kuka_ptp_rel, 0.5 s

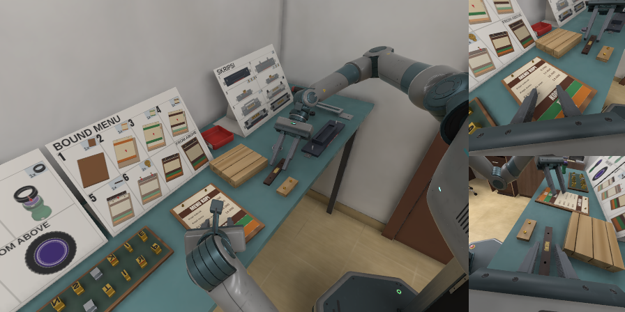R joints 39 84 -56 125 -71 37 -44, 483 -291 874, 31 70 -64, 91 -40 0, 38. L joints 36 7 -18 103 -121 95 -33, 637 -15 879, 19 -75 -64, -97 -24 0, 50. Torso joints 642. Base. Camera 489 380 1454, 17 -76 -63, -98 -18 -5

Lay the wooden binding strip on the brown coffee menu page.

R: PTP_REL {A1 -0.03, A2 -0.75, A3 -0.16, A4 -0.20, A5 -0.97, A6 -0.02, A7 0.72}
